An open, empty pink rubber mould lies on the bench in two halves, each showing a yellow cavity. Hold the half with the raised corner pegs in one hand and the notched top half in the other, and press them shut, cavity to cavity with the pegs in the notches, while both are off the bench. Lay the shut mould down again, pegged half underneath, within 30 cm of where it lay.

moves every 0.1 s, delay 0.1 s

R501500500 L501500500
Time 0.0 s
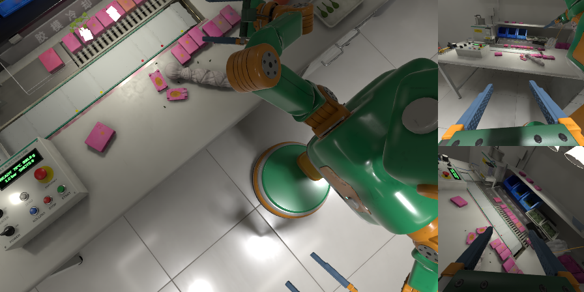C580 R495669359416546530510460591080e519619304 L552692210433536565565485575080e627699194

hold
R500498501499501500500
R499496503498502500500
R498494504497502500500e495505496
R496492505496503500500e492508494
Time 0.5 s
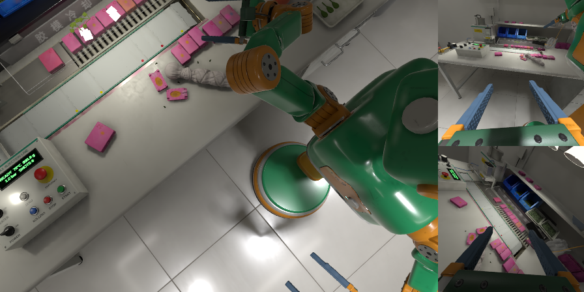C580 R495668360417547530512461592080e518620303 L552692210433536565565485575080e627699194

R494490506495505499500e490509491
R491487506494506499500e490510488
R489486504493507499500e489513487
R486485502492508500500e488516486
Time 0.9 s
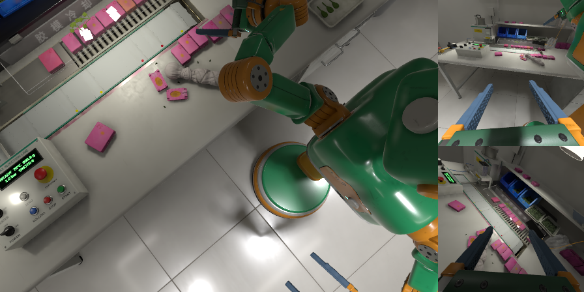C580 R491663362420551532517469593080e514624298 L552692210433536565565485575080e627699194

R482485500492510500500e487520485
R478486497491511499500e487523484
R475488494490512499500e488524484
R472492490490513499500e490526485
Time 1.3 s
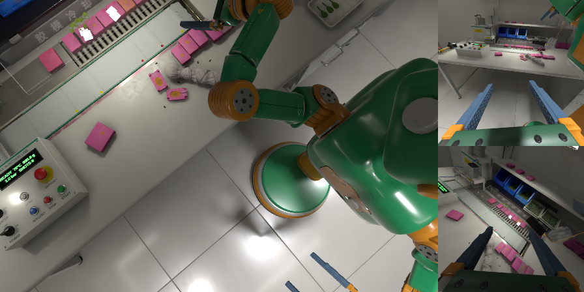C580 R482657361427557536530480593080e509633292 L552692210433536565565485575080e627698194

R470497486490514498500e490530485
R468503481490515498500e491534487
R468509478491516499500e493536487
R468517476491517499500e496535488
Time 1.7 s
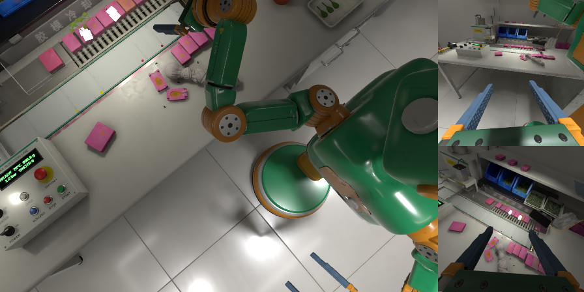C580 R469657354438566542550491586080e505647286 L552692210433536565565485575080e627699194

R471525475492519498500e498538490
R475533475493520498500e500538493
R479540476495520499500e503538493
R483546478496520500500e505536495
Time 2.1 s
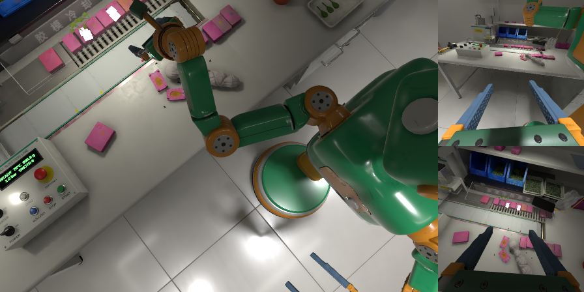C580 R457669343453572551572497570080e505663282 L552692210433536565565485575080e627699194

R489549480497520500500e507536499
R496551483499520500500e508534501
R501552487500519500500e509531502
R506550490501518501500e511528502
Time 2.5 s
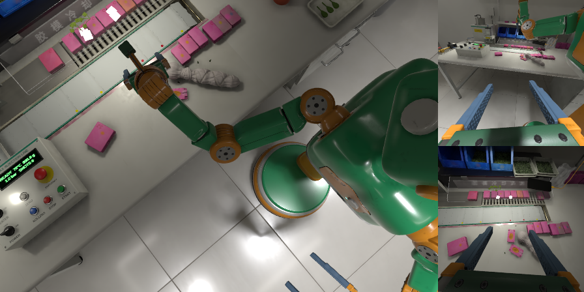C580 R453690335471573561589498545080e509677282 L552692210433536565565485575080e627699194

R510547492502516502500e510525503
R512543495503515502500e510521503
R513538498503513502500e509518504
R513532499502511501500e508514504
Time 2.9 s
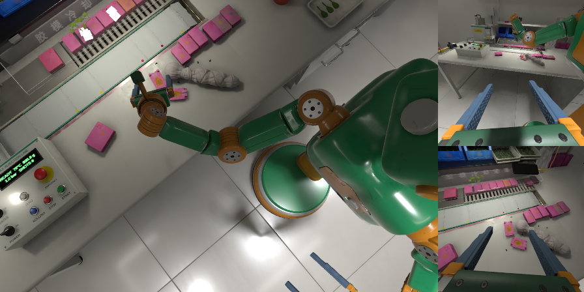C580 R457711333485569571598499521080e513687284 L552692210433536565565485575080e627699194

R512525499502508501500e506511503
R511519500502506501500e505508502
R508512500501504501500e503504502
R505506501
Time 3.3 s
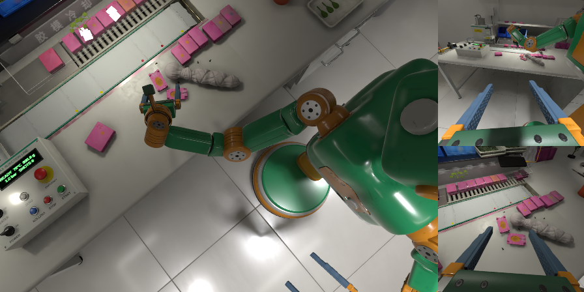C580 R461720333491567574599500512080e516691285 L552692210433536565565485575080e627699195

R502501501500501500500
hold
hold
hold
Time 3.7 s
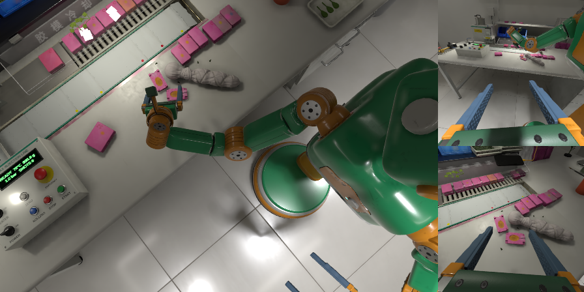C580 R461721333492567574599500511080e516691285 L552692210433536565565485575080e627698195

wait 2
R502500501
hold
R502499500
hold
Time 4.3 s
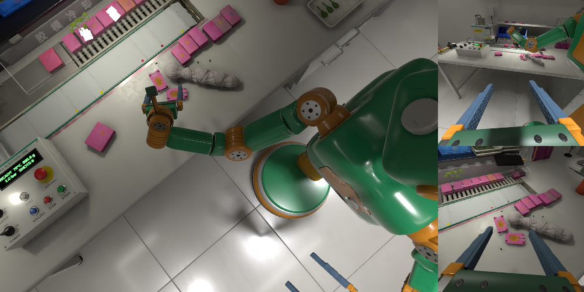C580 R461721333492567574599500511080e516691285 L552692210433536565565485575080e627698195

hold
R504508502
R507517504
R509526506
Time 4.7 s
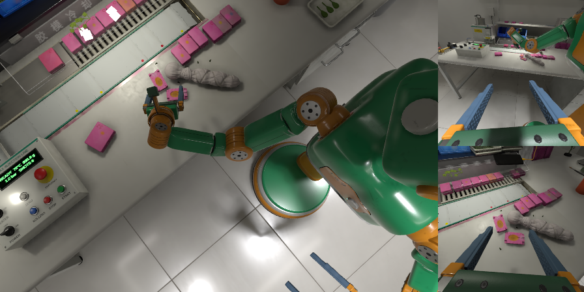C580 R463724333492567574599500511080e518693285 L552692210433536565565485575080e627698195

R511531506
R510528505
R508521504
R504512502
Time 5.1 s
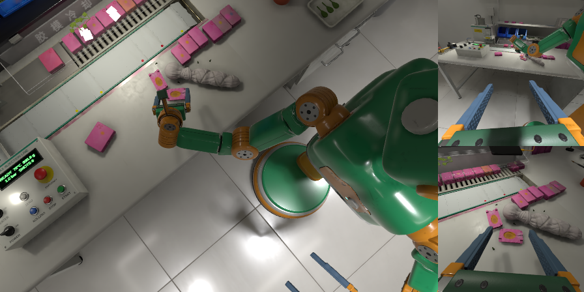C580 R466735336492566574599500511080e522698287 L552692210433536565565485575080e627698195

hold
R501500500
hold
hold
R501506503
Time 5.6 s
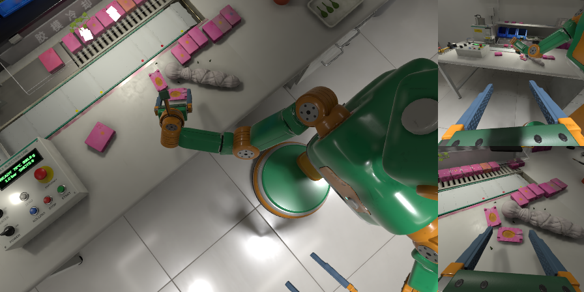C580 R466736336492567574599500511080e522698287 L552692210433536565565485575080e627698195

R501513505
R500519505
R500521504
R501517503
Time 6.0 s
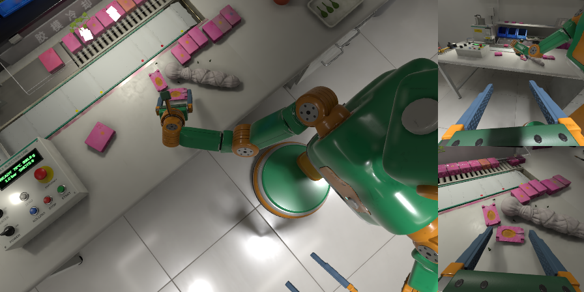C580 R466744338492567574599500511080e521699289 L552692210433536565565485575080e627698195

R501511501
R501505500
hold
R501500500
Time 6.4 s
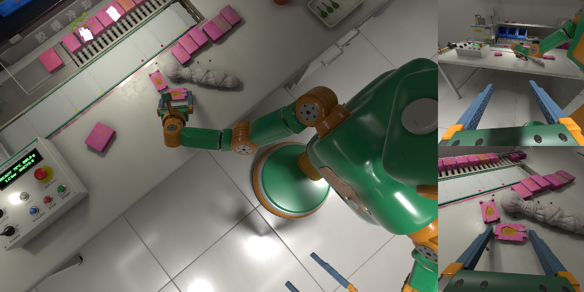C580 R466747338492567574599500511080e521699290 L552692210433536565565485575080e627698195

hold
R501499500500500500460
R501499500500500500460
R501500500500500500460
R501500501500500500490
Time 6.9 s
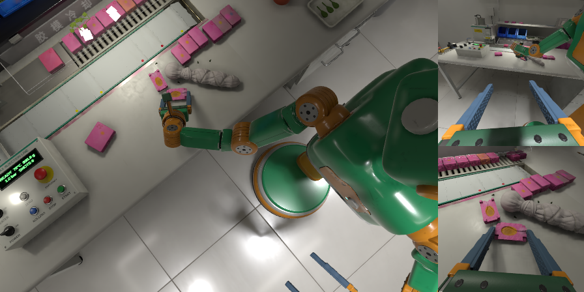C580 R466747338492567574599500511069e521699290 L552692209433536565565485575080e627698195

R501500501500500500490
R501500501500500500490
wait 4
R501486500 L499500502500501500478
R500473499501498499500 L496500503500502500500
R498465492508487494500 L493500503501503500500
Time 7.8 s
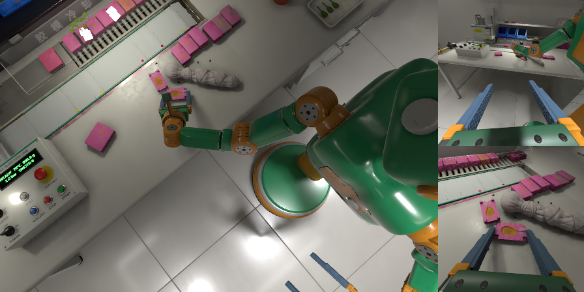C580 R466743338492567574599500511069e522699289 L552692210434536566565485574059e626698194

R495464483516475487500e517511490 L492500503501504500500
R493469477520469483500e521514492 L490500503501505500500
R491476475522467481500e523514495 L488501503502506500500
R490481473523466481500e526514498 L485501505502506500500
